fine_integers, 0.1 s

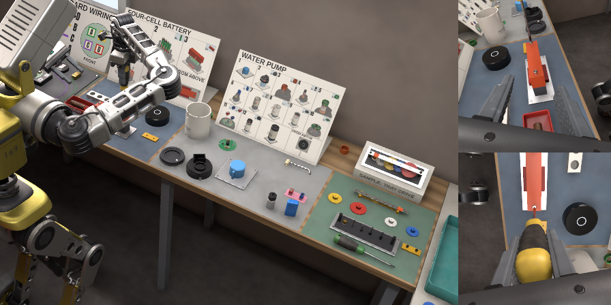R 443 -58 245, 0 0 -100, 96 29 0, 29. L 425 160 166, 5 -91 -42, -92 12 -37, 50. Base. Camera -790 -1109 1381, 67 33 -67, 53 -84 11
44305,-5810,24480,18670,25250,40,2922,42471,16029,16613,12806,-18647,12324,5027,0,0,0

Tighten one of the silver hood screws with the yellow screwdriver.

44336,-5715,24380,11628,29178,44,26,42452,16034,16557,12807,-18641,12324,5027,-12,1,-2
